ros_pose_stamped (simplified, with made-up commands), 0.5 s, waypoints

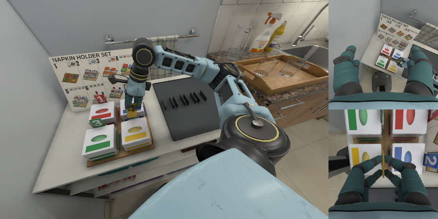R 443 -159 166, 16 34 -93, 91 -42 0, 0, tips 19 -7 131, 19 8 131, -19 7 131, -19 -8 131. L 445 30 610, 64 -7 -77, -4 -100 6, 112, tips 19 66 131, 19 -66 131, -19 -66 131, -19 66 131. Base. Head -41 49. Camera 112 -53 505, 49 -43 -75, -66 -75 0
right_pose: {position: {x: 0.4428, y: -0.1585, z: 0.1660}, orientation: {x: -0.829, y: -0.527, z: -0.160, w: 0.102}}
right_gripper: {position: 0.0000}
right_thumb: {thumb_x: 0.0186, thumb_y: -0.0071, thumb_z: 0.1307}
right_index: {index_x: 0.0186, index_y: 0.0078, index_z: 0.1312}
right_middle: {middle_x: -0.0186, middle_y: 0.0072, middle_z: 0.1308}
right_ring: {ring_x: -0.0186, ring_y: -0.0078, ring_z: 0.1305}
left_pose: {position: {x: 0.4452, y: 0.0298, z: 0.6101}, orientation: {x: 0.940, y: -0.007, z: 0.338, w: 0.033}}
left_gripper: {position: 0.1117}
left_thumb: {thumb_x: 0.0186, thumb_y: 0.0661, thumb_z: 0.1310}
left_index: {index_x: 0.0186, index_y: -0.0661, index_z: 0.1310}
left_middle: {middle_x: -0.0186, middle_y: -0.0661, middle_z: 0.1310}
left_ring: {ring_x: -0.0186, ring_y: 0.0661, ring_z: 0.1310}
base: {forward: 0.0000, left: 0.0000, turn_left: 0.000}
head: {pan: -0.721, tilt: 0.850}

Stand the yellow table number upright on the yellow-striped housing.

right_pose: {position: {x: 0.4422, y: -0.1578, z: 0.1574}, orientation: {x: -0.824, y: -0.533, z: -0.168, w: 0.091}}
right_thumb: {thumb_x: 0.0186, thumb_y: 0.0020, thumb_z: 0.1264}
right_index: {index_x: 0.0186, index_y: -0.0074, index_z: 0.1238}
right_middle: {middle_x: -0.0186, middle_y: -0.0067, middle_z: 0.1243}
right_ring: {ring_x: -0.0186, ring_y: 0.0052, ring_z: 0.1241}
left_pose: {position: {x: 0.4453, y: 0.0299, z: 0.6101}, orientation: {x: 0.940, y: -0.007, z: 0.338, w: 0.033}}
base: {forward: 0.0000, left: -0.0002, turn_left: -0.001}
